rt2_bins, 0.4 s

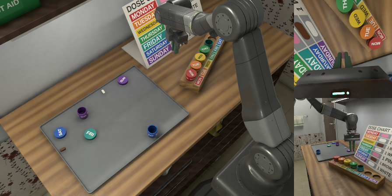R 641 -155 949, 0 0 -100, -95 33 0, 9. Base. Camera 45 540 1856, 44 -39 -81, -68 -74 -2

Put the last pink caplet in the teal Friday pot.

0 113 66 128 128 128 186 255 128 128 128
